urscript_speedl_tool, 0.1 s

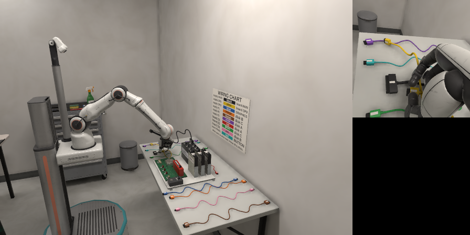R -137 777 1615, -29 95 10, 23 -3 97, 2, tips 18 51 153, 27 85 158, 9 64 88, -14 62 79, -31 59 72. Base. Camera 814, 0 29 96, 100 1 0

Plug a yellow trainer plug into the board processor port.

speedl(in_tool([-0.010, 0.006, 0.061, 0.00, 0.00, 0.00]), a=5)
rq_move(255)
set_thumb([0.000, 0.000, 0.000])
set_index([0.000, 0.000, 0.000])
set_middle([0.000, 0.000, 0.000])
set_ring([0.000, 0.000, 0.000])
set_little([0.000, 0.000, 0.000])
set_base([0.000, 0.000, 0.00])
